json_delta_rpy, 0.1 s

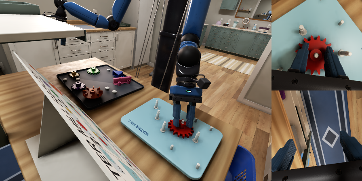R 489 -489 121, 17 -9 -98, -10 -99 7, 94. L 540 430 50, 40 33 -86, 64 -77 1, 35. Camera 938 516 377, -69 -51 -51, -64 76 9

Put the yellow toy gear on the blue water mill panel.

{"left": {"position": {"x": -0.2, "y": -0.9, "z": 8.0}, "rotation": {"roll": 0.0, "pitch": 0.0, "yaw": -0.2}}}
